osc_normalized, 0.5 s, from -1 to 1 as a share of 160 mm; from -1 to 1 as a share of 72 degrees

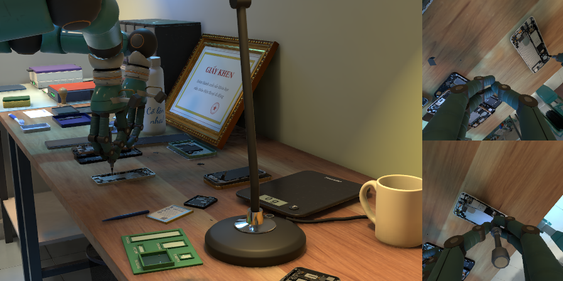R 511 -86 67, 0 0 -100, -84 -54 0, 4, tips 0 -10 145, 12 9 146, -12 13 145. L 580 46 55, -29 -12 -95, -70 -65 29, 0, tips 0 6 145, 12 -4 146, -12 -3 146. Base. Camera 172 -1256 391, 43 87 -25, 90 -45 -2

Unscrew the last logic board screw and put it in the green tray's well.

[-0.020, -0.016, 0.000, 0.000, -0.001, -0.754, 1.00, 0.000, 0.043, -0.025, 0.000, -0.040, -0.012, 0.000, -0.027, -0.012, 0.000, 0.000, 0.000, 0.000, 0.000, 0.000, 1.00, 0.000, 0.000, 0.000, 0.000, 0.000, 0.000, 0.000, 0.000, 0.000, 0.000, 0.000, 0.000]
